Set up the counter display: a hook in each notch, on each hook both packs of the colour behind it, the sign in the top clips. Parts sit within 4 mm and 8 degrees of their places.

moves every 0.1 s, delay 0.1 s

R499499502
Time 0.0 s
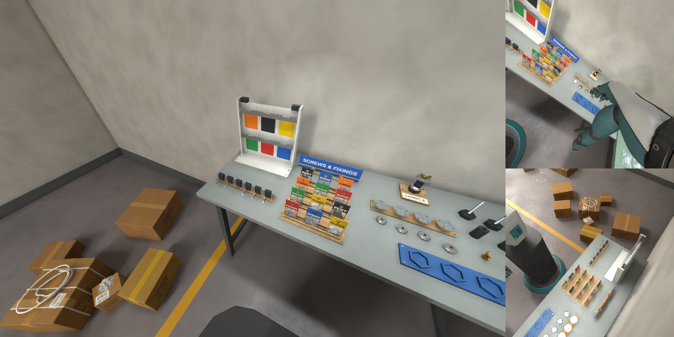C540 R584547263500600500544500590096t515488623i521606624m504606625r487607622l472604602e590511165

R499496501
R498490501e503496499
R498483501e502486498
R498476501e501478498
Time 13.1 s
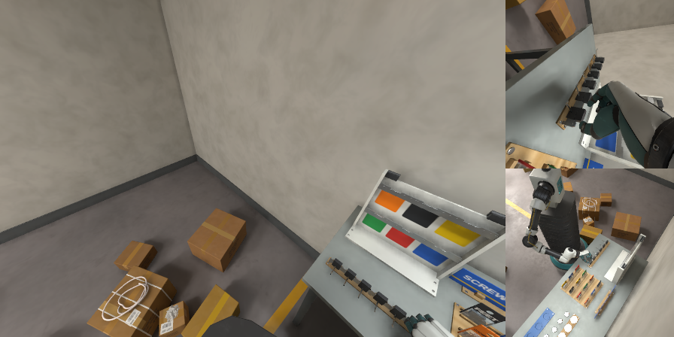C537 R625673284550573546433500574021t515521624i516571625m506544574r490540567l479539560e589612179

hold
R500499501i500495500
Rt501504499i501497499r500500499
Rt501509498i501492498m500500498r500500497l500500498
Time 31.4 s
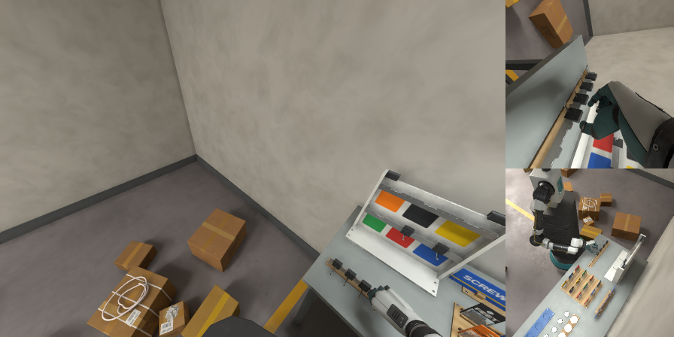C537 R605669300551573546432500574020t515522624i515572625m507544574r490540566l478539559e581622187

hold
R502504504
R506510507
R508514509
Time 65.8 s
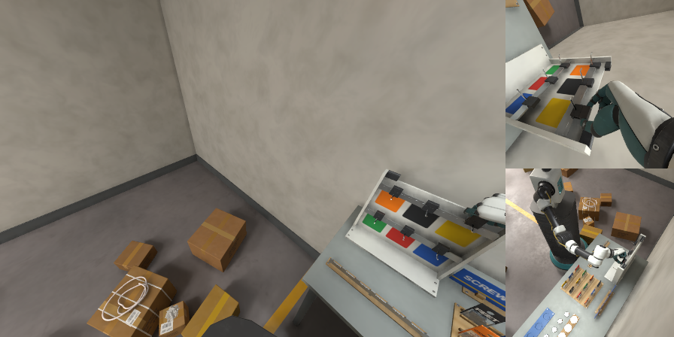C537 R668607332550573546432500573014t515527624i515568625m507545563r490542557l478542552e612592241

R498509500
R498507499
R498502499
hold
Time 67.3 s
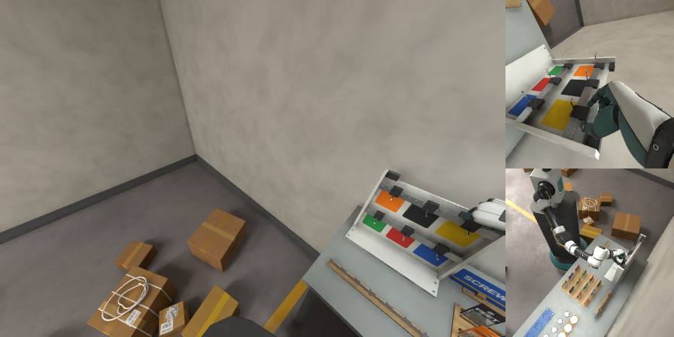C537 R666608330550573546432500573021t515523624i515572625m507545563r490542557l478542552e612594237

R482492483t500499500i500499500m500499505r500500503
R476508479i500499500m500498507r500499503l501498503
R471522475m499499507l501498504
R469531472m499500505r500500502l501499506
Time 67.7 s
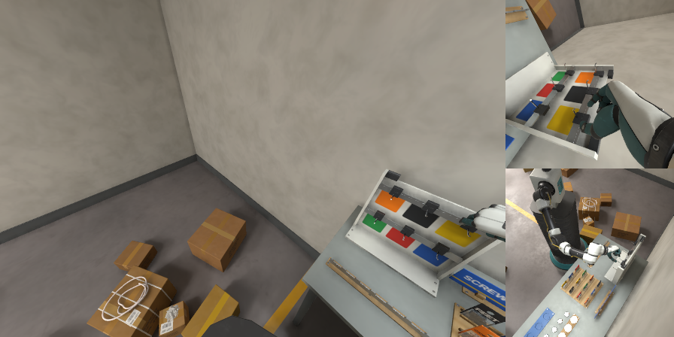C537 R659610324550573546432501574020t514522624i515571625m507543569r490541560l478540554e612598229

R469532472m500500502r500500502
R472528475m500501502r500500502
R477521480r500500502
R484514487r500500502
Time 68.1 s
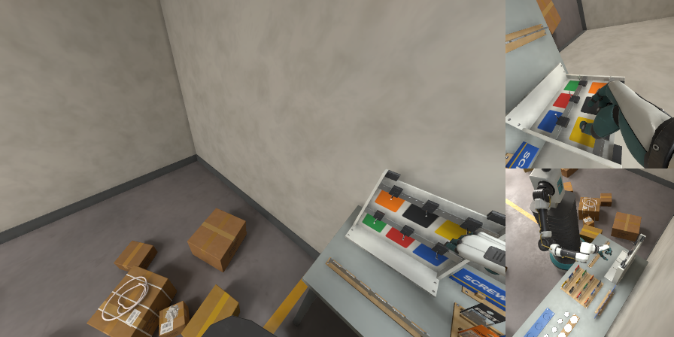C537 R647622313550573546432500574020t514522624i515572625m506543573r490541563l479539559e610602209

R490508493m500500501r500500502
R495504497
Rr500500502
hold
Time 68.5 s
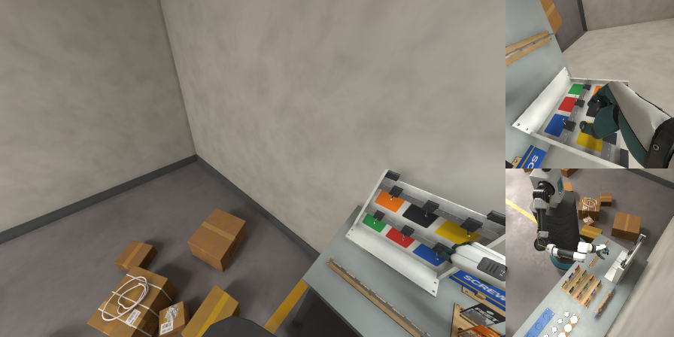C537 R644626310550573546432500573020t514522624i515572625m506543574r490541566l479539559e609601202

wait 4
R499498501
hold
hold
R499499500
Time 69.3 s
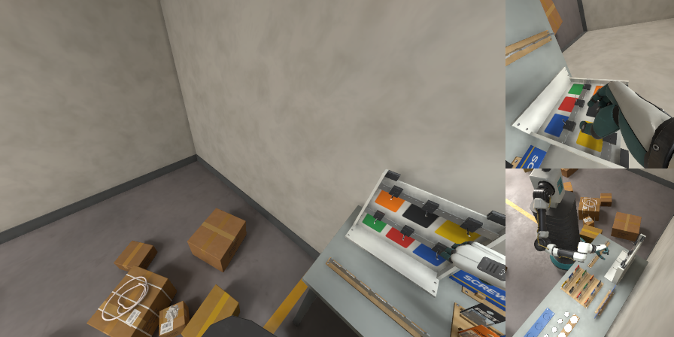C537 R644626311550573546432500573020t514522624i515572625m506543574r490541566l479539559e609602203

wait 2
Rt500496500i500505501m500500504r500499501
Rt500486502i501514502m499502520r500496511l501498505
Rt500475501i501526500m498522542r498511540l500500526
Rt501471498i503527498m497555545r497546553l497523546
Ri505518497m499553529r496566540l492558539
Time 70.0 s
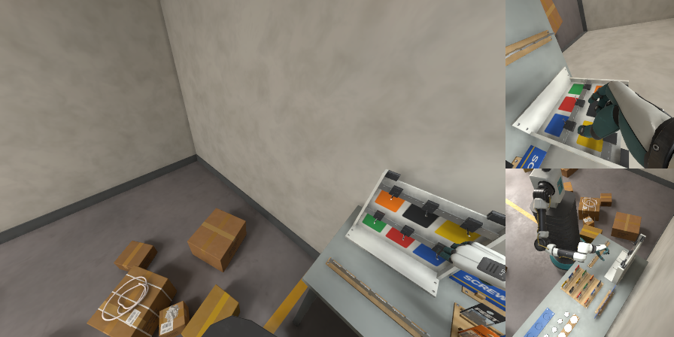C537 R644626311550573546432500573054t514503626i516592627m505553607r489541594l480536576e609602203

Rt501489497i505509498m500537508r499555515l492558519
Rt500496499m500518500r500524500l496539498
Rr501509499l499517493
Rm500505500l500509496
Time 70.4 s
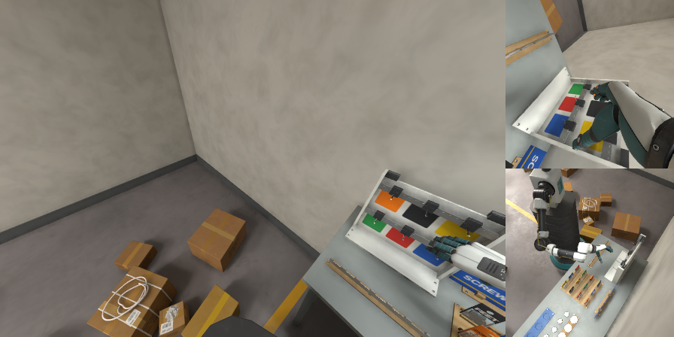C537 R644626311550573546432500573096t515488623i521606624m504603625r487603622l472598606e609602203

hold
Rl500502499 B500500499
B503499491
B508497476
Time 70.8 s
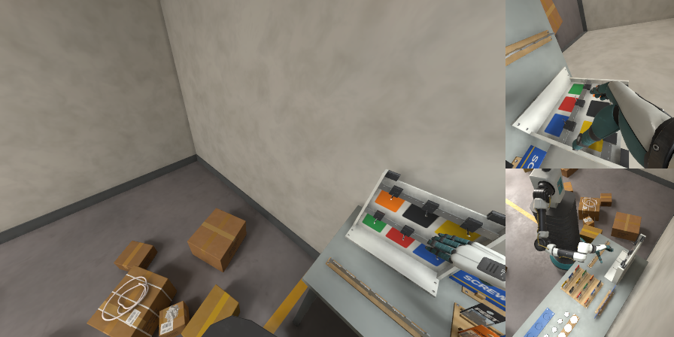C537 R644626311550573546432500573096t515488623i521606624m504606625r488607622l471604602e609602202

B513495459
B517493445
B520491437
B521491433
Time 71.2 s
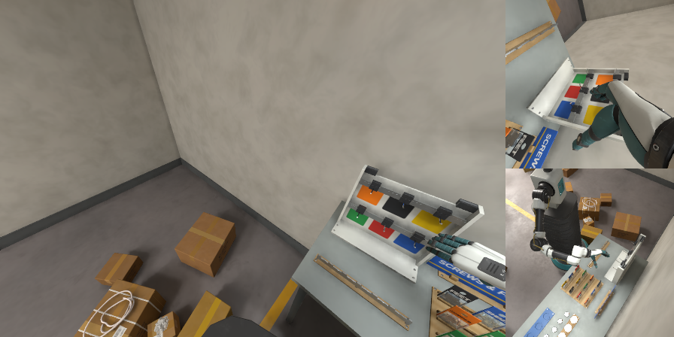C537 R644626310550573546432500573096t515488623i521606624m504606625r488607622l472604602e610602201

B520491433
B518492439
B515494451
B511496465
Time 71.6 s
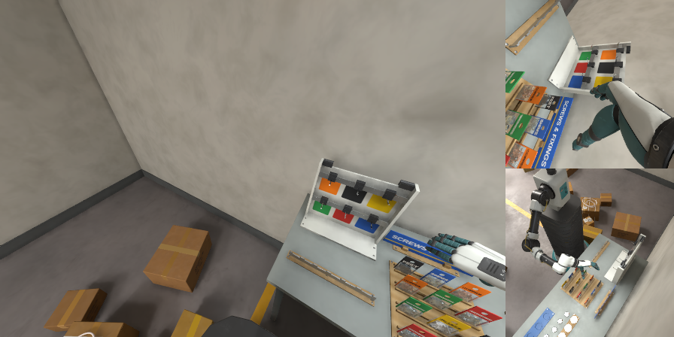C537 R644626310550574546432500573096t515488623i521606624m504606625r488607622l472604602e609602201

B505498482
hold
hold
hold
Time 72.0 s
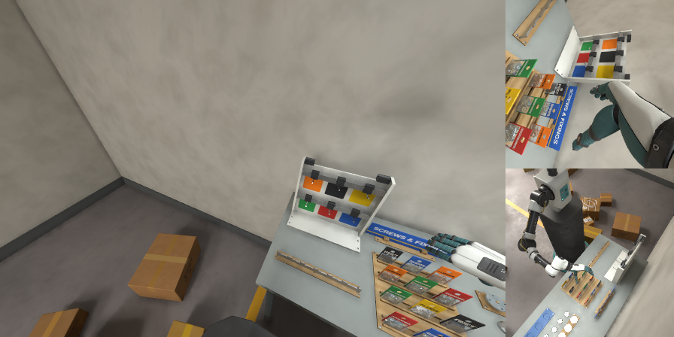C537 R644626310550573546432500573096t515488623i521606624m504606625r488607622l472604602e608602202

hold
hold
R494504496499497499500t500508501i500492501m500492500r500492500l501494503
R488509489498493498500t500511501i500488501m500488500r500488500l501491505
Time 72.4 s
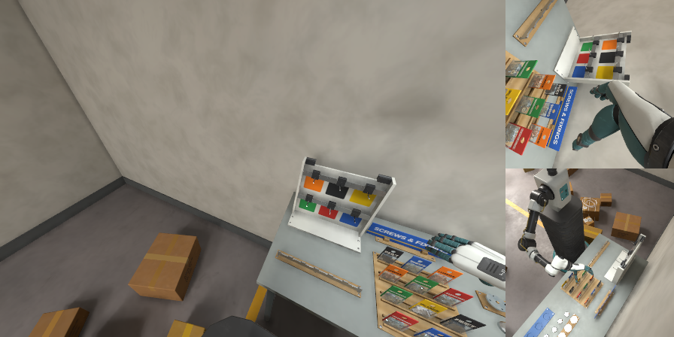C537 R644626310550573546432500573096t515488623i521606624m504606625r488606622l472604602e609602202

R480516481498488497500t500515501i500486501m500488500
R475521477497484496500t500512500i500488500m500488500r500490499l500495503
R473524475496482496500i500494500m500493500l500492503
R473523475496483496500t500505500i500497500m500498500r500492500l500492502
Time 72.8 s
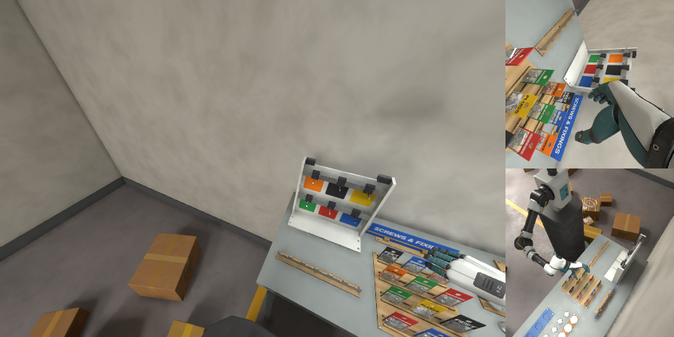C537 R636634303544573552420507559069t515505624i521588625m504590625r488592622l472595607e608599193

R474523476496483496500t500504500i500496500m500496500l500499501
R475523477496483496500t500505500i500497500m500498500r500495500l500497500
R476523478496482496500t500511500i500494500m500496500
R478523480496484497500t500502500i500499500m500499500
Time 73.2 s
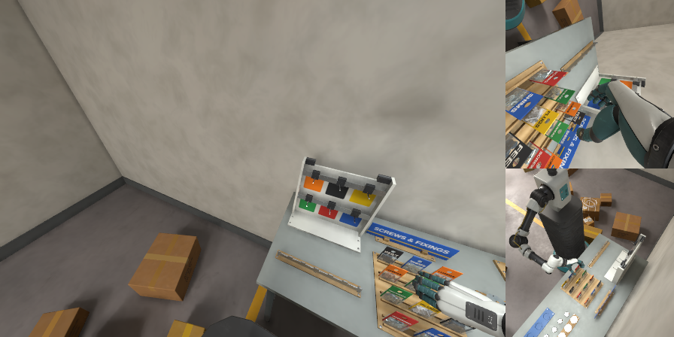C537 R625644293535573558408514538060t515510624i521585625m504586625r488585622l472588609e606597186

R478526480497489498500t500498500m500498500
R476530479
R476533479
R477534480
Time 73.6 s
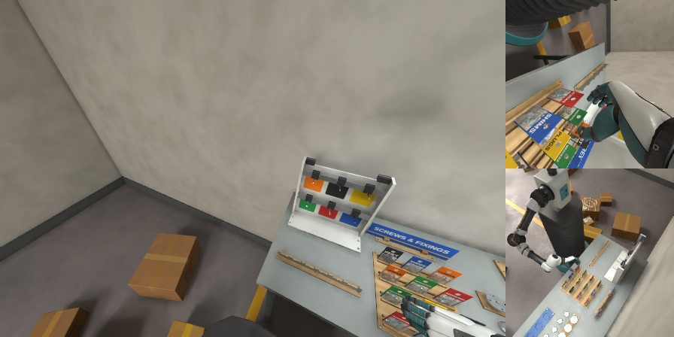C537 R616656284530574560405518525058t515511624i521584625m504584625r488584621l472587609e602598180

R481528485
R486522489
R491514493
R495507497
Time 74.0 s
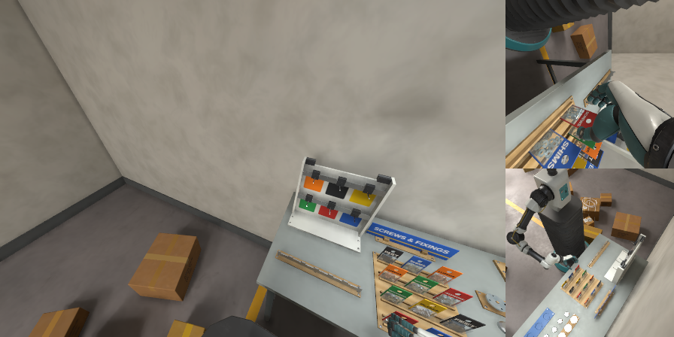C537 R609668278530574560405518525059t515510624i521584625m504584625r488584621l472587609e596603176

R498502499
hold
R499499501
hold
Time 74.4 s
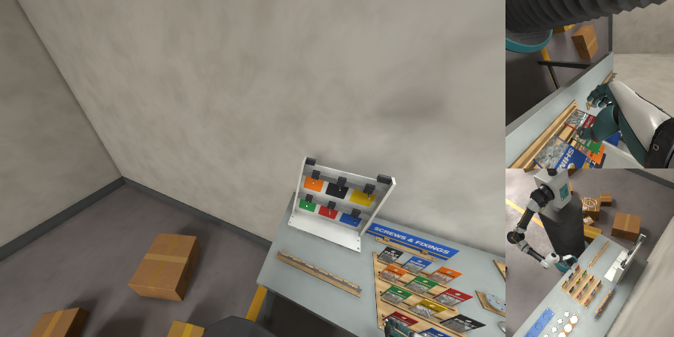C537 R608669278530575560405518525059t515510624i521584625m504584625r488584621l472587609e596603176

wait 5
R503507507
R506515514500499500500
R507520519
R507520519
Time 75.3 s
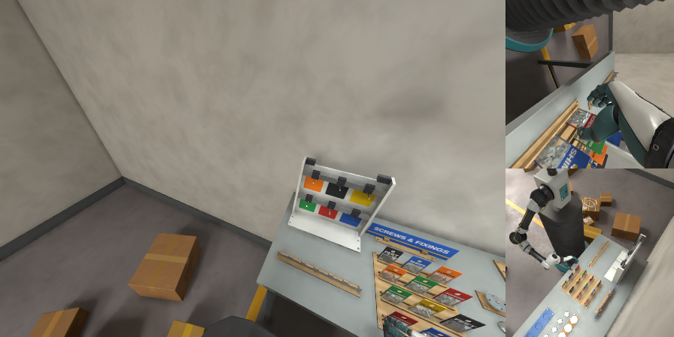C537 R610672280529574560405518524059t515510624i521584625m504584625r488584621l472587609e593609179

R506517515
R504510510t500506500i500494500m500494500r500494500l500494500
R501503504500500499500t500502500i500499500m500499500
Rt500506500i500497500m500498500r500495500l500494500
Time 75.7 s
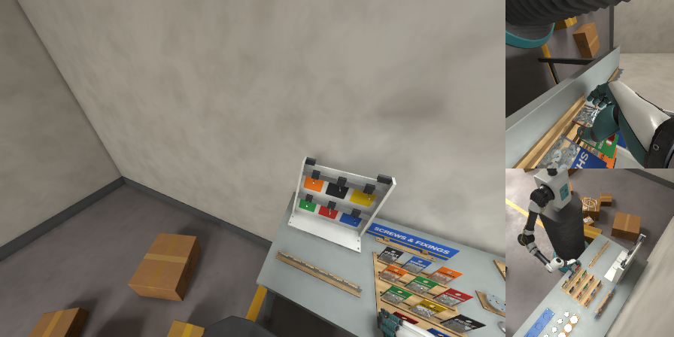C537 R612679286529574560405517524057t515511624i521583625m504583626r488583621l472585609e589617187

Ri500495500m500495500r500495500l500494500
Rt500504500i500495500m500495500r500495500
Rt500504500i500495500m500495500
Rt500501500i500499500m500500499r500497500l500498500
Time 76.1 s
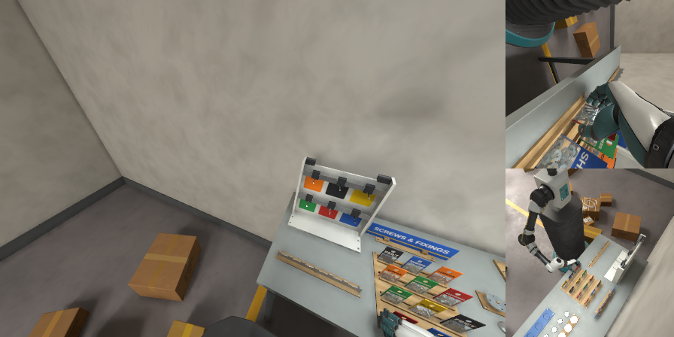C537 R612679286529574560405518524047t515516624i521578626m504579626r488576621l472577609e589617188

Rt500506499i500497499m500499499
Rt500510498i500495499m500497499
Rt500511498i500494499
Rt500511499i500495500m500494500l500498500
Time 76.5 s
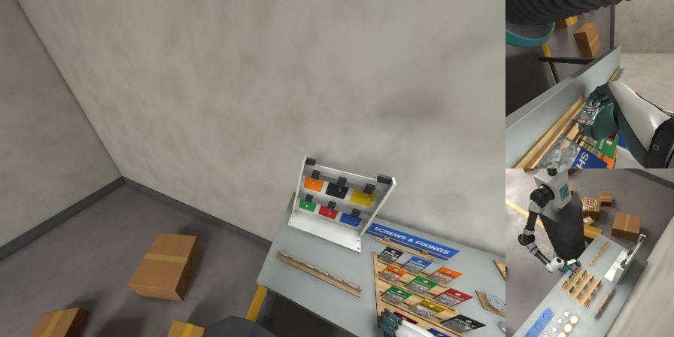C537 R612679286529574560405518524043t515518624i521574625m504579625r488574622l472575609e589617188

R499497501t500510499i500496500m500493499
R499489501l500498500
R498481503r500497499
R493476511l500499500
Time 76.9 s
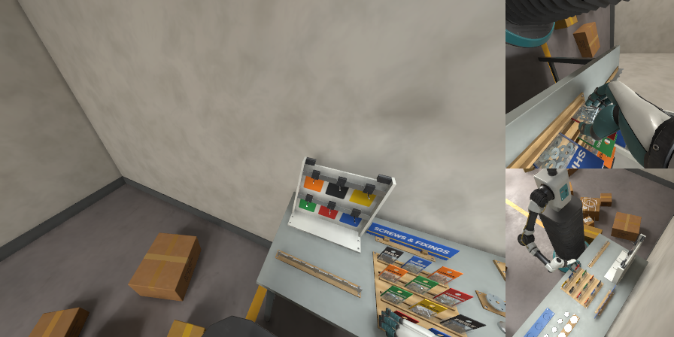C537 R612677286529574560405518524040t516519624i521569625m504579626r488574622l472573609e589617187

R486477522
R479480535r500498500
R474483544
R471485549t498510498m501493499
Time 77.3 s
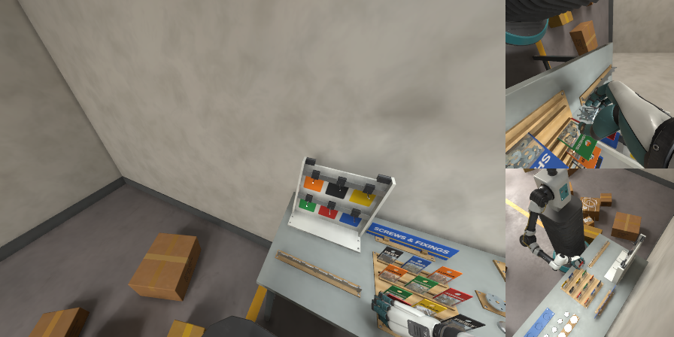C537 R605668299530574560405518524040t516519624i521569625m503579626r487574622l472572609e588621195

R470484550
R471485550
R473487550
R476490551
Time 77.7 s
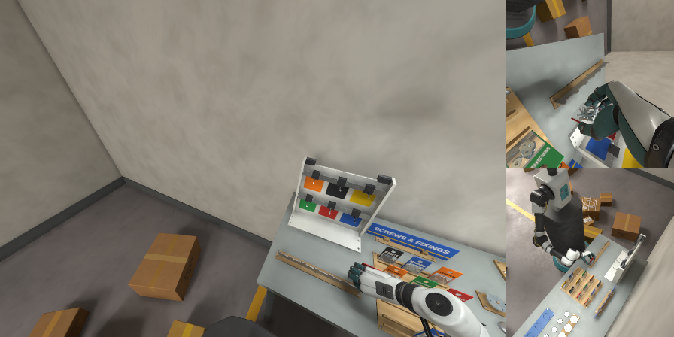C537 R594663319530574560405519524040t516519624i521569625m504579626r487574622l472572609e580630215

R478493553
R481496555
R484499555500500501500
R485500554t497509498r501497499
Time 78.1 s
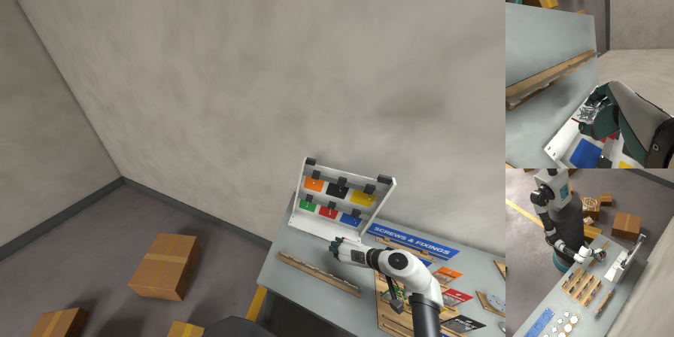C537 R586662341529575560405518524040t516519624i521569625m504579626r487574622l472572609e571631238

R486501553
R489501548500500500500
R492501540
R495501529
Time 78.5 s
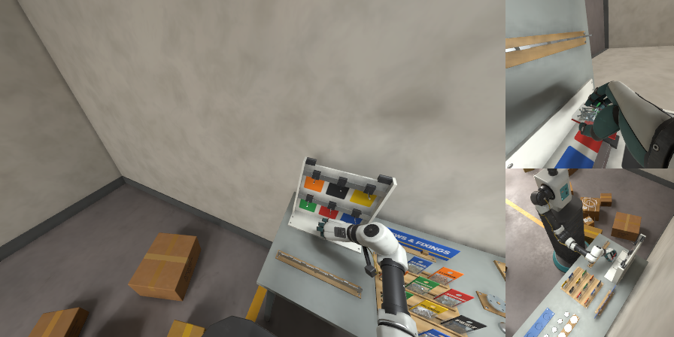C537 R582663359529575560404518524040t515519624i521569625m504579626r488574621l472572609e568626253

R497501519
R498500509
hold
hold
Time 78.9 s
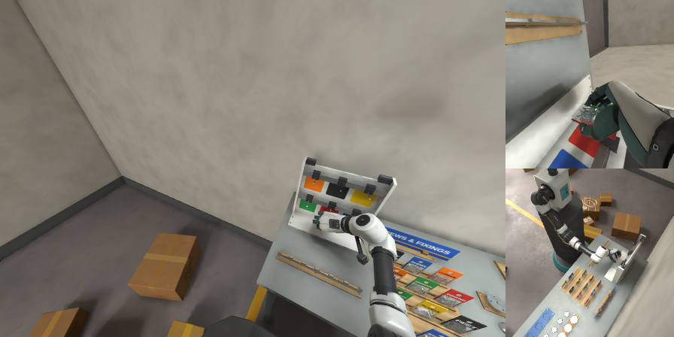C537 R581664367529575560404517524040t515519624i521569625m504579626r488574621l472572609e567621261

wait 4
R499498499
R499498498
hold
hold
Rt499510499m500493498r500498500
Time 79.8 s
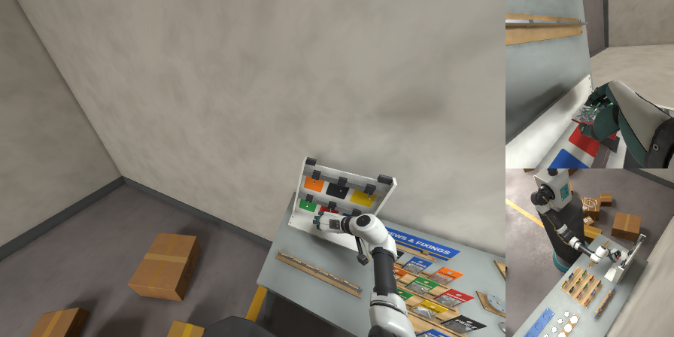C537 R581663366529575560404517524040t515519624i521569625m504579626r488574621l472572609e567621261

hold
R499498500
R502500505
R506502509499499500500
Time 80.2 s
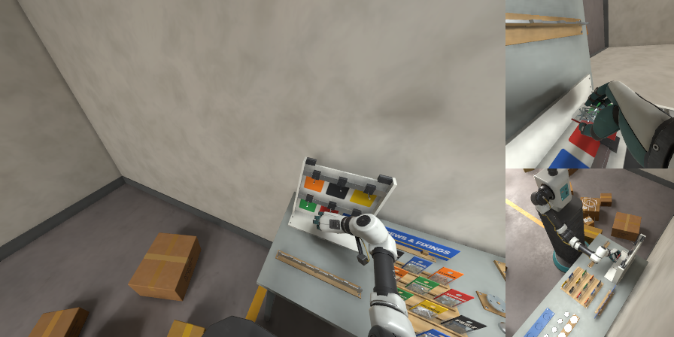C537 R582664367529575560404518524040t515519624i521569625m504579626r488575622l472572609e568620262

R507503512
R507503514
R507503517
R508502519
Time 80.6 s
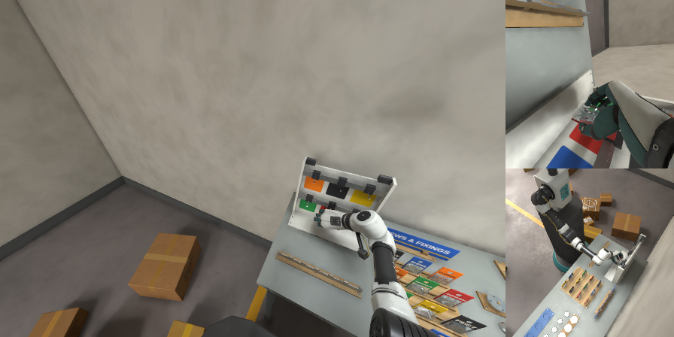C537 R585666372528576559404517523040t515519624i521569625m504579626r488575622l472572609e570616267

R505502514
R502502506
R499501501
hold
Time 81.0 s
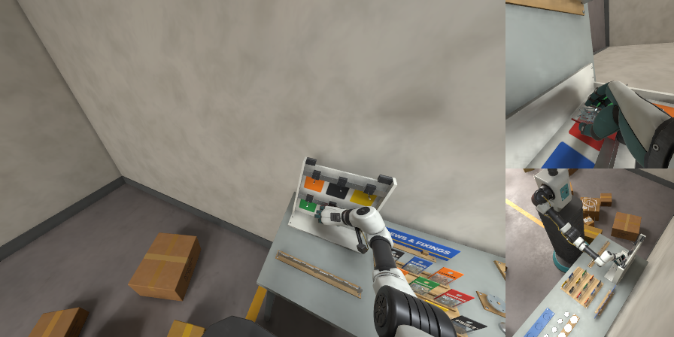C537 R587667377528575559404518523040t515519624i521569625m504579626r488575622l472572609e573607274

hold
hold
R499499499
hold
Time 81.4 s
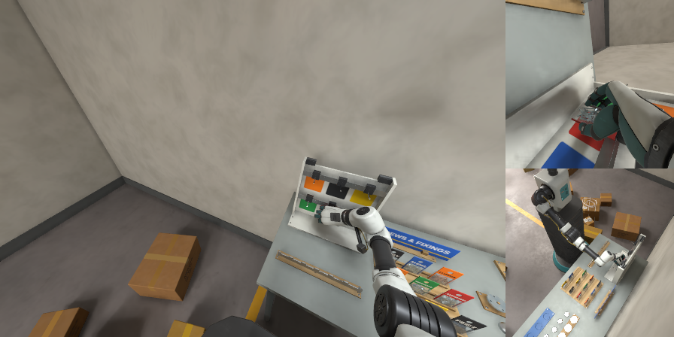C537 R587667377528575559404518523040t515519624i521569625m504579626r488575622l472572609e573607274

hold
hold
Rt500505499m500496499r500499500
R499499500t499500500m500499500r500499500
Rt500498500i500502500m500502500r500502500l500502500
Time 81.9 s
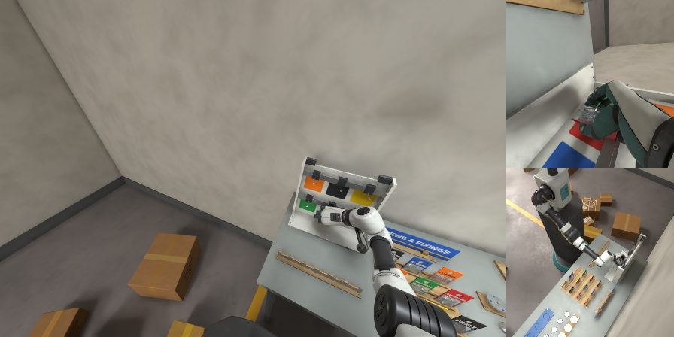C537 R587668377528575559404518523041t515519624i521569625m504579626r488575622l472572609e573607274

R498499499t500496500i500505500m500504500r500505500l500505500
Rt500493500i500511501m500508500r500509500l501510500
Ri500510501m500505500r500507500
Rt500496500i500507500m501500500r500503500
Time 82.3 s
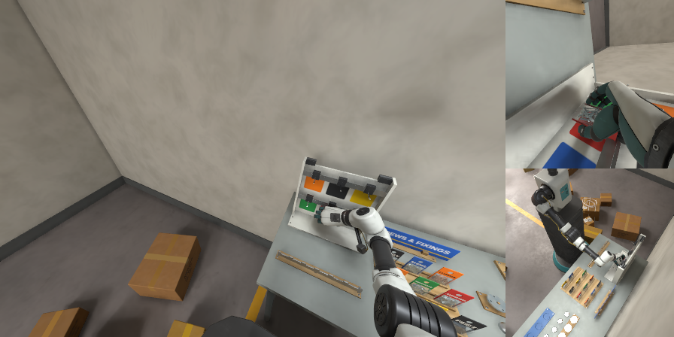C537 R587668377528575559404518523055t514512624i521579626m503586626r488583622l473581609e573606274

Rt500499500i500503500m500497500l500504500
R497497495t501499500i500503500m500498500r500501500l499504500
R493496487l500503500
R491496477
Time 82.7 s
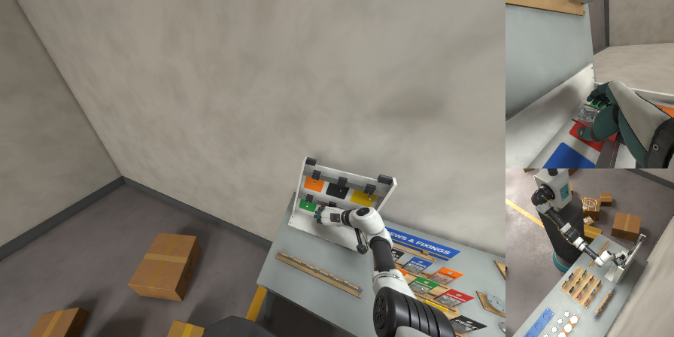C537 R587668376528575559404518523058t515510624i521583626m504583626r488583622l472585609e573607273

R490494468
R491493462
R497493456
R506492452
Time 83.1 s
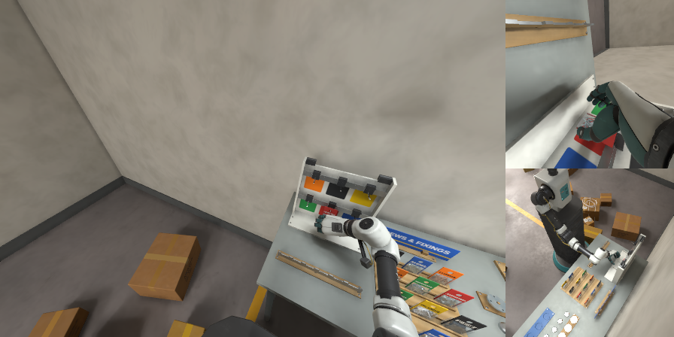C537 R583665360528575559404518523058t515510625i521583626m504583626r488584622l473586609e569624256

R513492448500501500500
R515492448
R516492448
R516492449
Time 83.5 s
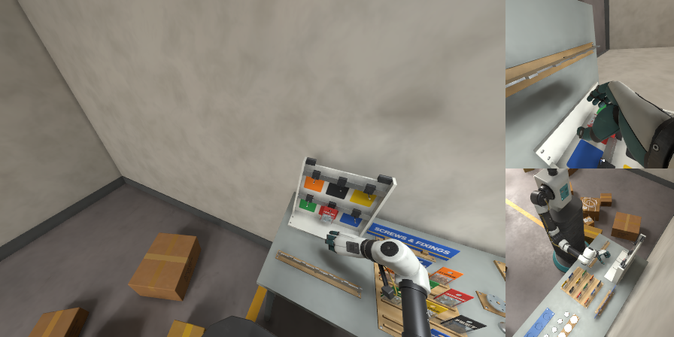C537 R589663338529575559404517524058t515510625i521583626m504583626r488584622l473586609e573630236

R515492449
R515492448
R516492448501500499500
R516492449
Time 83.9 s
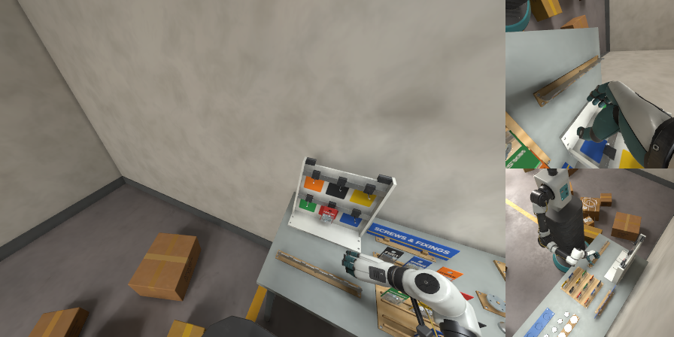C537 R596660317529575560405518524058t515510625i521583626m504584626r488584622l473586609e583628214

R516493448
R516493448
R516493448
R516493449
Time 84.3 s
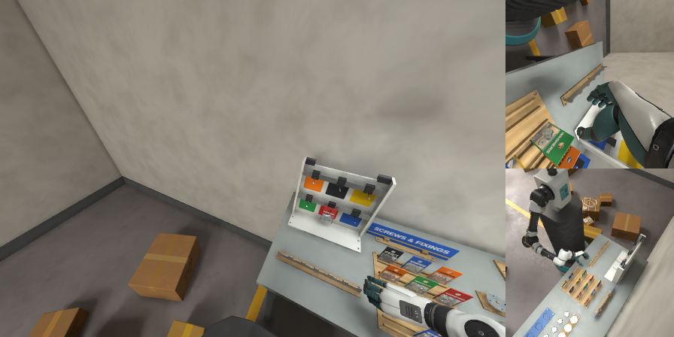C537 R602658298529575560405518524058t515510625i521583626m504584626r488584622l473586609e591619196

R519497452
R523502454
R530509460
R535516467
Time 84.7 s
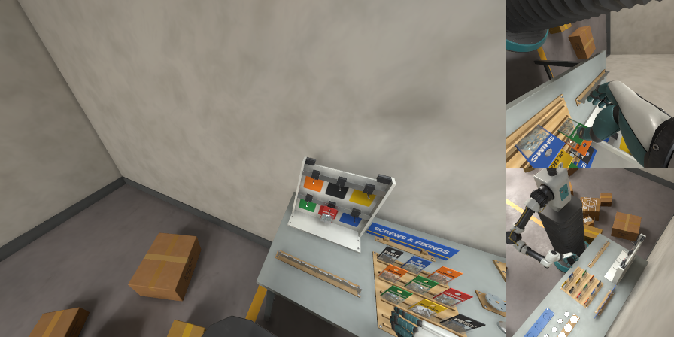C537 R610657279529575560404517524058t515510625i521583626m504584626r488584622l473586609e603594177

R535520476
R530519483
R522515489
R515510493
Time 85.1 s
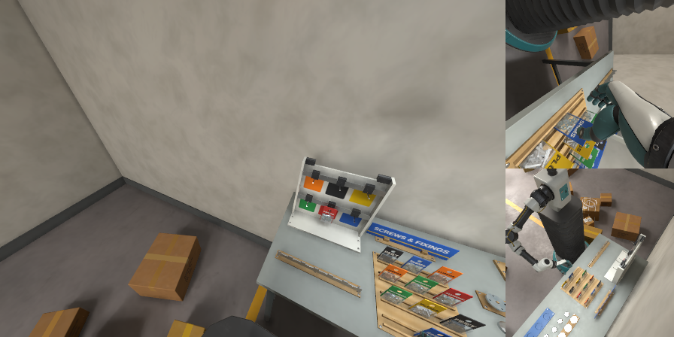C537 R624666268529574560405518524058t515510625i521583626m504584626r488584622l473586609e603590174

R508505497
R503501499
hold
hold
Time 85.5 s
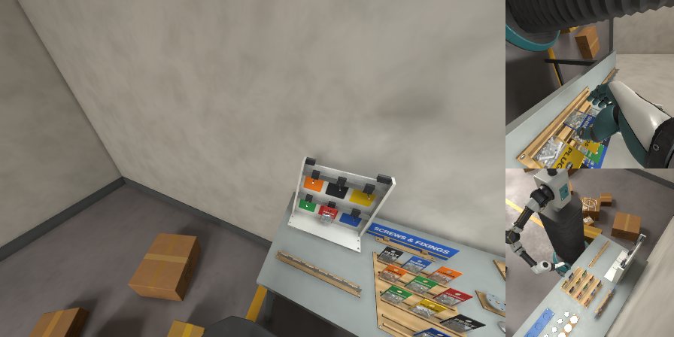C537 R627668267529574560405518524058t515510625i521583626m504584626r488584622l473586609e603592175

hold
hold
R499499501
R499499502
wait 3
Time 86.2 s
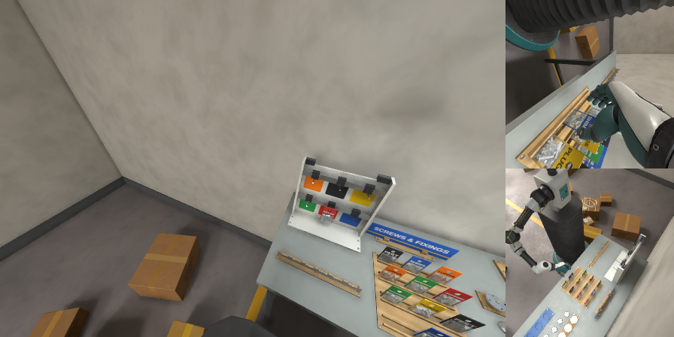C537 R627668268529574560405518524058t515510625i521583626m504584626r488584622l473586609e602592175

R501504504
R503509509
R506516514
R508520518
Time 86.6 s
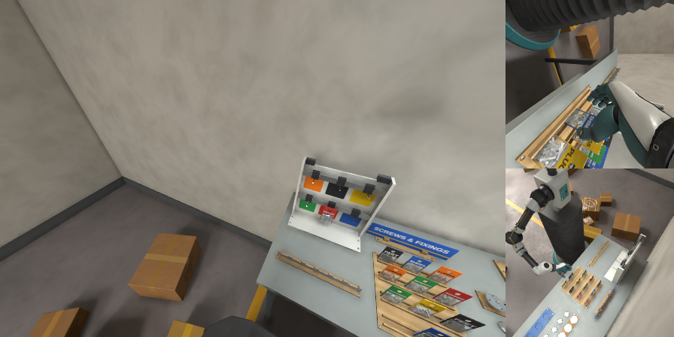C537 R628672271529574560405518524058t515510625i521583626m504584626r488584622l473586609e599601179

R507519517
R505515514
R503510509
R501505506t500506500i500494500m500494500r500494500l500494500
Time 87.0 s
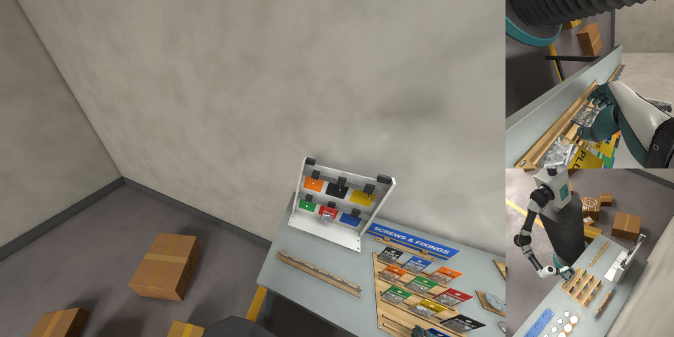C537 R631678276529574560405518524058t515510625i521583626m504584626r488584622l473586609e596610186

R500500503t500503500i500499500m500499500
Rt500507499i500497499m500498499r500494500l500495500
Rt500511499i500494499m500497499r500496500l500496500
R500498501t500511498r500497500
